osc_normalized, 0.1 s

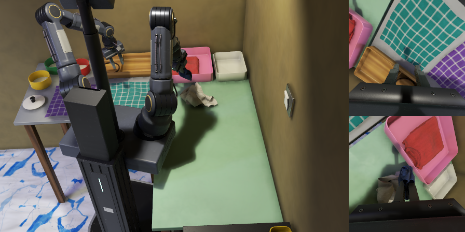R 500 -160 155, 42 -11 -90, 87 -23 44, 9. L 462 192 162, 11 -9 -99, -76 64 -14, 39. Base. Camera -1072 -673 1368, 69 25 -68, 29 -95 -6

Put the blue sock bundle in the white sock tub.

[0.017, -0.016, 0.003, 0.000, 0.000, 0.000, 0.92, 0.000, 0.000, 0.000, 0.000, 0.000, 0.000, 0.30, 0.000, 0.000, 0.000]
